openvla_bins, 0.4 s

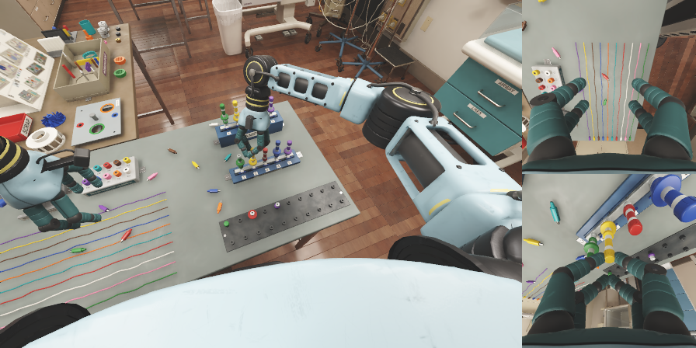R -32 -70 590, -15 79 60, 93 32 -18, 8, tips 19 -11 129, 19 13 131, -19 4 130, -19 -5 130. L -344 55 376, 0 49 87, 35 81 -46, 61, tips 18 38 131, 19 -39 131, -19 -38 131, -19 38 131. Base. Head -10 60. Camera 608, 0 -50 -87

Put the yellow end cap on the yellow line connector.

128 126 125 128 128 128 23 128 107 139 128 161 151 128 158 152 128 98 151 128 128 128 128 128 128 138 128 128 128 128 128 128 128 128 128 128 128 128 128 128 128 128 128
